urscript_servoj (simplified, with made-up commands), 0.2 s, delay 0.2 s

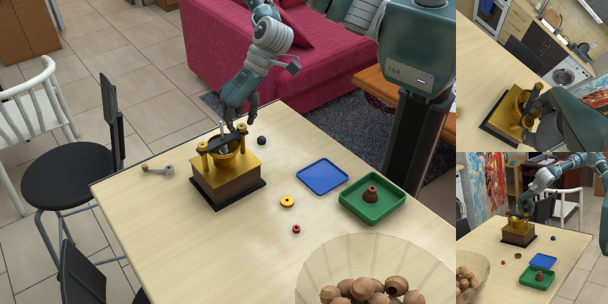R joints 126 56 -121 123 70 -70 79, 511 -175 174, -1 -1 -100, 99 -14 -1, 20, tips 15 22 124, 15 72 126, 7 44 73, -10 41 64, -21 39 58. Torso joints 678. Camera 1013 424 796, -45 -59 -67, -76 65 -7
servoj([2.1991, 0.9692, -2.1054, 2.1473, 1.2196, -1.2211, 1.3702])
rq_move(201)
set_thumb([0.015, 0.022, 0.124])
set_index([0.015, 0.072, 0.126])
set_middle([0.007, 0.044, 0.073])
set_ring([-0.010, 0.041, 0.064])
set_little([-0.021, 0.039, 0.058])
set_torso([0.678])

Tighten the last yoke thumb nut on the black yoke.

servoj([2.1466, 1.1261, -2.0680, 2.0454, 1.5503, -0.8913, 0.4075])
rq_move(220)
set_thumb([0.015, 0.029, 0.124])
set_index([0.015, 0.067, 0.125])
set_middle([0.007, 0.044, 0.074])
set_ring([-0.010, 0.040, 0.066])
set_little([-0.021, 0.039, 0.059])
set_torso([0.679])
